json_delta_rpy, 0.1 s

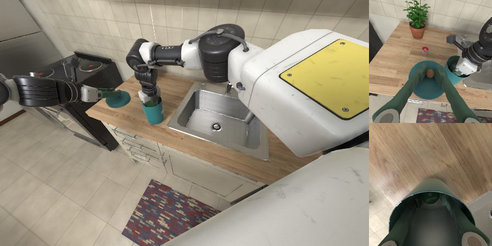R 724 -55 49, 16 6 -99, 35 -94 0, 37. L 732 87 211, 59 -57 -57, -69 -72 0, 19. Camera 181 -29 554, 59 -24 -77, -38 -92 0

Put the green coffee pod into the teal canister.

{"right": {"position": {"x": 0.3, "y": -0.1, "z": -1.2}, "grip": 0.40}, "left": {"grip": 0.00}}
